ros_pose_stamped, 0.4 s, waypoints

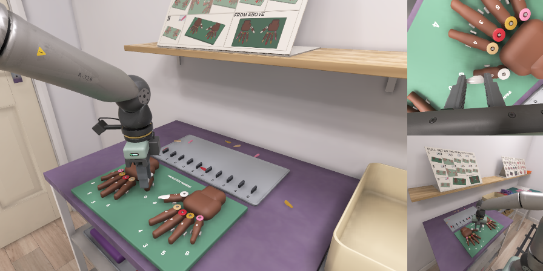R 423 63 53, 3 3 -100, 74 67 5, 27. Base. Camera 125 -398 414, 68 60 -42, 65 -76 -2
pose: {position: {x: 0.4226, y: 0.0628, z: 0.0528}, orientation: {x: 0.404, y: 0.914, z: 0.022, w: 0.009}}
gripper: {position: 0.0268}
base: {forward: 0.0000, left: 0.0000, turn_left: 0.000}

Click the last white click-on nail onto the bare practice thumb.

pose: {position: {x: 0.4224, y: 0.0627, z: 0.0439}, orientation: {x: 0.407, y: 0.913, z: 0.021, w: 0.019}}
gripper: {position: 0.0244}
